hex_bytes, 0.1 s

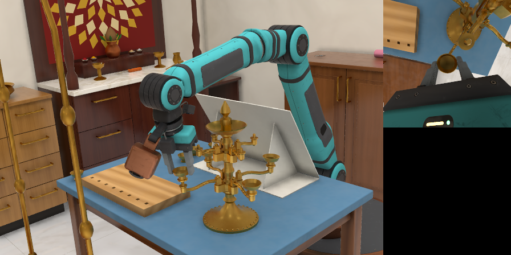R -59 459 1151, 13 97 21, 92 -4 -39, 45. Base. Camera 642, -2 29 96, 100 7 0

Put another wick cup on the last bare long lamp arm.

7FB7FB82B800800800AD5800800800
